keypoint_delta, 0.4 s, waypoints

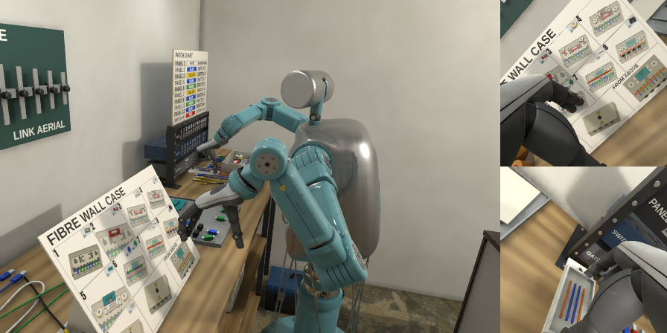R -154 473 1418, 0 100 0, -95 0 31, 58, tips 15 -2 125, 16 98 126, 6 44 63. L -49 375 665, 0 100 0, 98 0 -22, 96, tips 15 12 123, 21 -106 124, 4 -106 125. Base. Camera 574, 2 30 95, 100 -8 0

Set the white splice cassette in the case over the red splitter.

R533500610472500483529500521t501516501i500486502m500500500 L500500500500500500500501500
